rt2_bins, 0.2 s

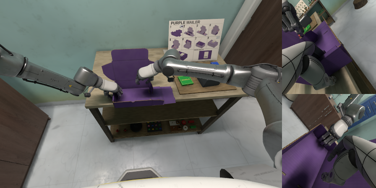R 631 -64 926, 29 10 -95, -7 99 9, 21, tips 14 25 134, 16 76 135, 7 47 80, -11 43 71. L 601 119 843, 10 0 -100, -4 100 0, 25, tips 15 -30 134, 25 -71 136, 7 -71 135, -11 -72 131. Base. Head -5 52. Camera 132 -7 1475, 60 -6 -80, -9 -100 0

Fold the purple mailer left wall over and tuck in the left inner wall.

0 133 98 124 111 120 143 204 128 128 128 128 128 128 128 128 128 128 128 128 138 127 129 128 133 130 193 128 128 128 128 128 128 128 128 128 128 128 128 128 128 128 128 128
